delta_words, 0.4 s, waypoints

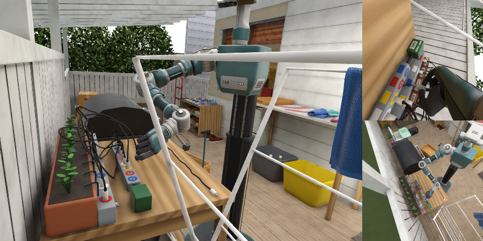R -144 320 722, -87 48 -4, 5 1 -100, 1, tips 19 37 106, 19 60 108, 7 45 63, -10 43 56, -22 42 51. Base. Camera 421, 2 25 97, 100 -6 0

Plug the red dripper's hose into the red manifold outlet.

R left 11 down 34 tipnear 1 tipleft 4 close 1t500505498i501495498m500500500r500500500l500500500 B500500500
